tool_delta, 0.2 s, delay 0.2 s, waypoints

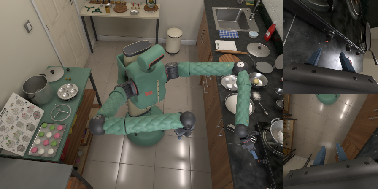R 231 1141 529, 0 100 0, 88 0 48, 34. L 757 1362 486, 50 67 -55, -9 -59 -80, 60. Base. Camera 2274, -2 80 60, 100 2 0

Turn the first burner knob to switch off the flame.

R501500500501500500500 L507487528500501499497 B500499500
